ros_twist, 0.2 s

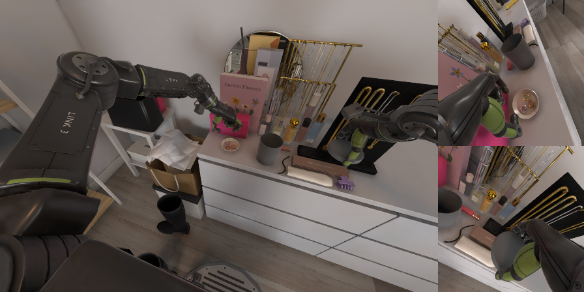R 518 -214 174, 0 0 -100, 100 1 0, 82, tips 16 -1 125, 20 96 126, 3 97 125, -13 91 122, -27 91 109. L 586 163 79, 1 -3 -100, -33 95 -3, 29, tips 16 -16 107, 16 -77 108, 6 -44 74, -10 -40 66, -21 -39 60. Camera 99 26 519, 66 23 -72, 33 -94 0

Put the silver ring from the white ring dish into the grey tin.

right_twist: {linear: {x: 0.000, y: 0.000, z: 0.000}, angular: {x: 0.00, y: 0.00, z: 0.00}}
right_gripper: {position: 0.067}
right_thumb: {thumb_x: 0.000, thumb_y: 0.000, thumb_z: 0.000}
right_index: {index_x: 0.000, index_y: 0.000, index_z: 0.000}
right_middle: {middle_x: 0.000, middle_y: 0.000, middle_z: 0.000}
right_ring: {ring_x: 0.000, ring_y: 0.000, ring_z: 0.000}
right_little: {little_x: 0.000, little_y: 0.000, little_z: 0.000}
left_twist: {linear: {x: 0.022, y: 0.002, z: -0.053}, angular: {x: 0.41, y: -0.14, z: -0.46}}
left_gripper: {position: 0.029}
left_thumb: {thumb_x: 0.000, thumb_y: 0.000, thumb_z: 0.000}
left_index: {index_x: 0.000, index_y: 0.000, index_z: 0.000}
left_middle: {middle_x: 0.000, middle_y: 0.000, middle_z: 0.000}
left_ring: {ring_x: 0.000, ring_y: 0.000, ring_z: 0.000}
left_little: {little_x: 0.000, little_y: 0.000, little_z: 0.000}
